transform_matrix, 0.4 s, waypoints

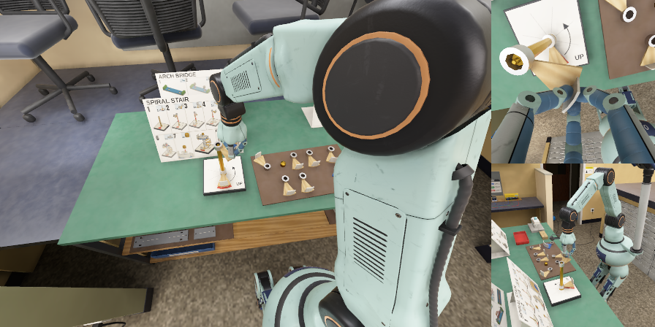R 444 191 237, 1 1 -100, -69 -73 -2, 0, tips 0 -8 146, 4 5 145, -6 5 145. Base. Camera 44 201 726, 58 -8 -81, -13 -99 0
matrix: 0.728 -0.685 0.011 0.444 -0.685 -0.728 0.013 0.191 -0.001 -0.016 -1.000 0.237; gripper: 0.000; thumb: 0.000 -0.008 0.146; index: 0.004 0.005 0.145; middle: -0.006 0.005 0.145
base: 0.000 0.000 0.000

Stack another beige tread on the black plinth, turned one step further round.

matrix: 0.728 -0.685 -0.004 0.446 -0.685 -0.728 0.001 0.193 -0.004 0.002 -1.000 0.196; gripper: 0.025; thumb: 0.000 0.016 0.130; index: -0.021 -0.012 0.122; middle: 0.019 -0.012 0.123
